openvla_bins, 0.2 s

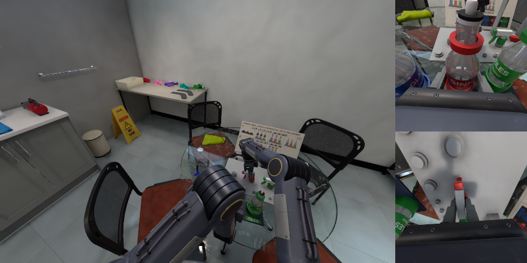R 334 269 823, 26 88 40, 43 -48 76, 20. L 194 354 694, 42 -6 90, 88 27 -39, 57. Base. Camera 759, 0 -82 -57

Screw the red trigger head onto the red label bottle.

123 111 113 128 120 126 0 128 128 128 128 128 128 118 128 128 128
